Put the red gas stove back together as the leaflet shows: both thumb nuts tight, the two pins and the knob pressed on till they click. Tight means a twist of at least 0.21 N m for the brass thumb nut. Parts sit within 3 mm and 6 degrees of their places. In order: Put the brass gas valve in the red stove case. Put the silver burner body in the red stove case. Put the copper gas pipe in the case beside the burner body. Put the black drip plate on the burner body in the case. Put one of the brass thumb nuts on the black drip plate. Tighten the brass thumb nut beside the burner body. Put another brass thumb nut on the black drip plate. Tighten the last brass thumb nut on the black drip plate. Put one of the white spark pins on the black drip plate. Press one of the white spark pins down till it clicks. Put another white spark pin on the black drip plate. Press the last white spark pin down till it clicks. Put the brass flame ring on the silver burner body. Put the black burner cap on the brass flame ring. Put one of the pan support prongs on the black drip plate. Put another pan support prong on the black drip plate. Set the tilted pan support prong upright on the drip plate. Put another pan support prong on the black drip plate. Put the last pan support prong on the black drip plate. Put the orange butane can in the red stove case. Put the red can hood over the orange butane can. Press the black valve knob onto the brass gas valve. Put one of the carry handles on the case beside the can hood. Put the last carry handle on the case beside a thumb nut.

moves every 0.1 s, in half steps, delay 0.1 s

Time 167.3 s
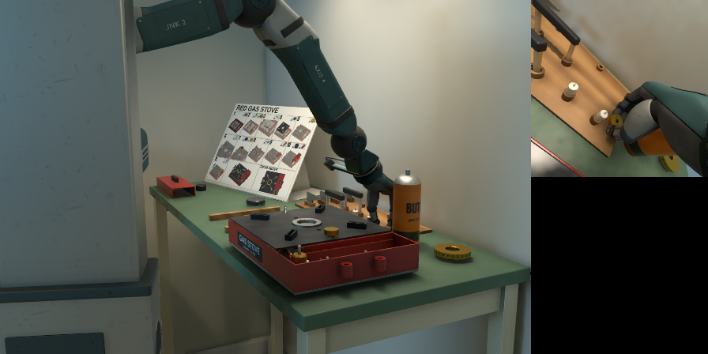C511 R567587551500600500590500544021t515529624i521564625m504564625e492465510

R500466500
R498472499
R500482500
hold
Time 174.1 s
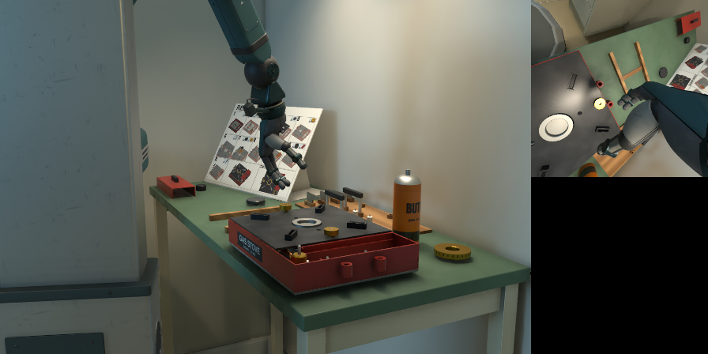C511 R514555548560575473455559567081t515498624i521595626m504594625e458427510

R508500496477430501500
R508500496480430502500
R508500496482430505500
R509500497481428507500
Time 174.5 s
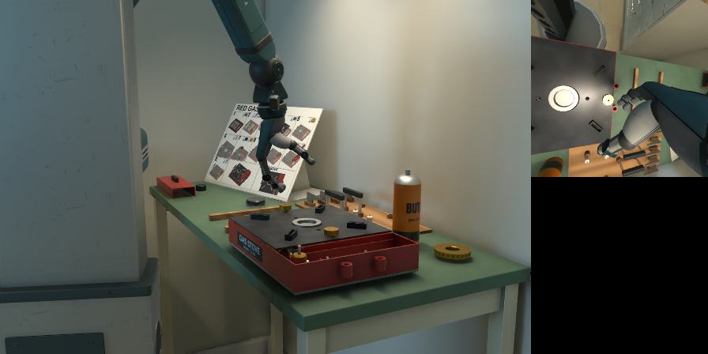C511 R515555549568573499428567518081t515498624i521595626m504594625e460428510

R511500497483430507500
R511498497487434508500
R509502497489442507500
R506520500494462506500
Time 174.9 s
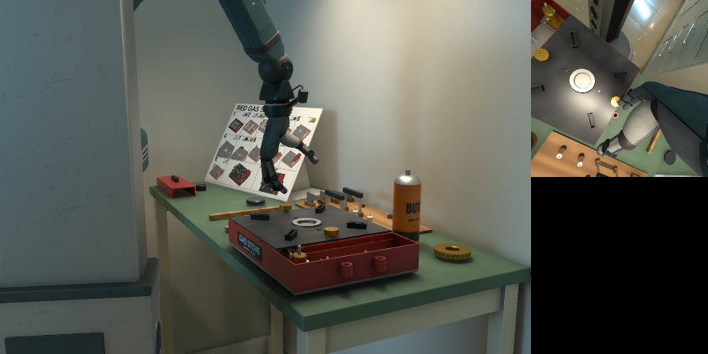C511 R517555549560577521426563477081t515498624i521595626m504594625e462429510

R504540501497482503500
R504538501
R502528501
R500514500
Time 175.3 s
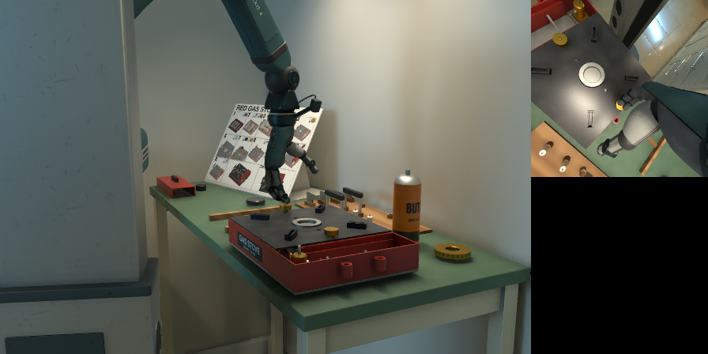C511 R518562549553580529430560461080t515498624i521593626m504594625e466434513

hold
Ri500505499m500502500
Ri500506499m500503500
R504508499501508498500i500507499
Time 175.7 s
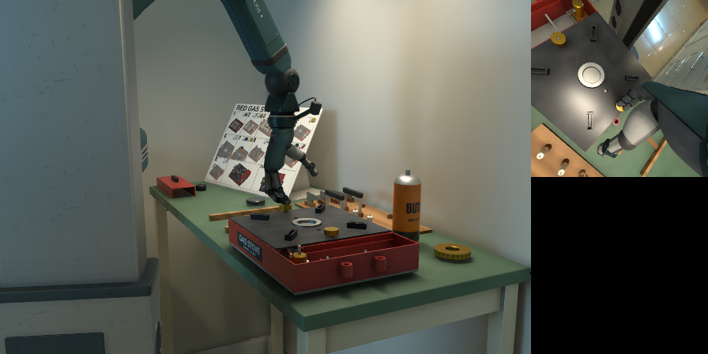C511 R517562549552581528429559461079t515498624i521591626m504593625e466434513

R505508491501548498500
R506508481501590496500i500508499m500504500
R501508477501610496500i500509499
R497508476501616498500i501509499
